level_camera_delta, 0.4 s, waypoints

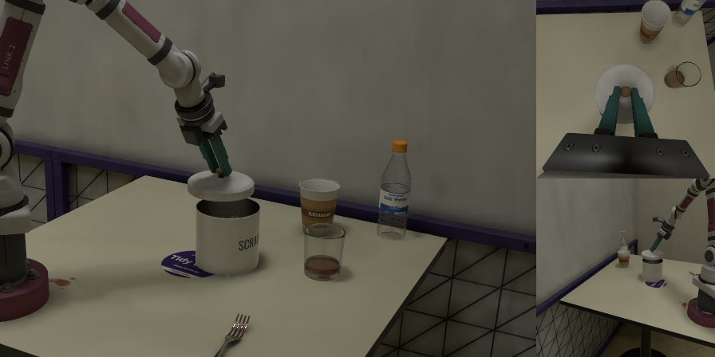R -73 484 1453, 28 87 42, 83 1 -56, 19. Camera 1432, 1 33 94, 100 -4 0

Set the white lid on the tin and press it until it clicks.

R515516492500506500481
